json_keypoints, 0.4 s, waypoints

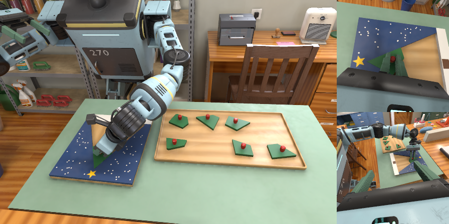R 412 -129 343, 15 85 -51, 99 -10 13, 110. L 643 121 38, -12 -65 -75, -98 18 0, 15. Base. Camera 1134 442 593, -78 -13 -61, -13 99 -4
{"right": {"points": [393.3, -231.0, 403.9, 347.8, -122.8, 334.3, 476.0, -136.0, 351.4]}, "left": {"points": [657.8, 198.8, 128.5, 626.0, 124.3, 38.3, 660.2, 118.0, 38.2]}, "base": [0.0, 0.0, 0.000]}

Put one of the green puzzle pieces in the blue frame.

{"right": {"points": [393.7, -231.0, 403.8, 348.1, -122.8, 334.2, 476.3, -135.9, 351.2]}, "left": {"points": [658.9, 198.8, 128.6, 617.4, 126.1, 38.4, 670.8, 116.1, 38.2]}, "base": [0.0, -0.1, 0.000]}
